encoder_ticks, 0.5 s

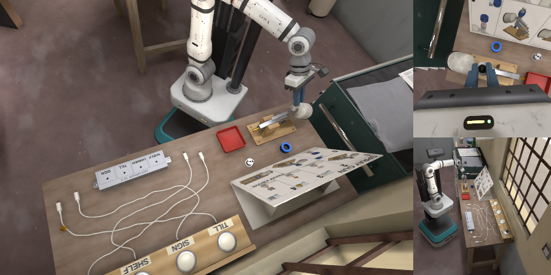R joints -88 -10 110 -8 52 -163, 101 443 206, 13 47 -88, 96 -27 0, 15. Torso joints 281. Base. Camera 771 348 902, -43 -14 -89, -52 84 12
1047,1936,3303,1953,2636,198,15,281,0,0,2048

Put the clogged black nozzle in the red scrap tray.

1060,1927,3267,1965,2678,175,8,281,0,0,2048
